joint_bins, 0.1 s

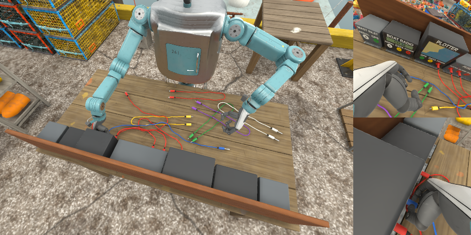R joints 51 21 -22 60 24 -84 109, 634 -310 856, 34 52 -78, -2 -83 -56, 0, tips 16 36 105, 18 57 108, 7 45 63. L joints 27 75 -28 115 85 -53 83, 451 280 982, -1 -83 -56, -74 -37 56, 14, tips 17 -26 106, 17 -68 108, 7 -43 74. Torso joints 328. Base. Camera 869 190 1672, -49 -16 -86, -28 96 -3

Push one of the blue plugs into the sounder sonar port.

128 128 128 128 129 128 127 0 128 128 128 128 128 128 128 128 128 128 128 128 128 128 128 128 39 128 128 128 128 128 128 128 128 128 128 128 128 128
